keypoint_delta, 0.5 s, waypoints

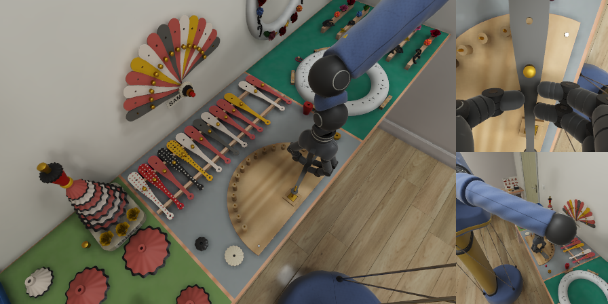R 209 759 385, 0 100 0, 82 0 -57, 13, tips 0 -21 159, 15 16 160, -15 13 161. Base. Camera 1590, -6 86 51, 100 8 0

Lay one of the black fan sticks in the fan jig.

R501547504508499486487499502t500503498i500497499m500499499 B500500500
